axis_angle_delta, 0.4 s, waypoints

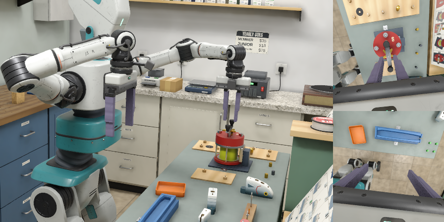R 320 -340 271, 0 0 -100, 0 -100 0, 128. L 550 217 205, 0 0 -100, 100 2 0, 30. Base. Camera 877 -1585 654, -31 92 -23, 94 33 5

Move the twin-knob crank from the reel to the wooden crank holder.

right position: 0.0 0.0 0.0
left position: 0.0 0.0 -3.6; rotation: 0.12 0.03 0.99 0.4
base: 0.0 0.0 0.0
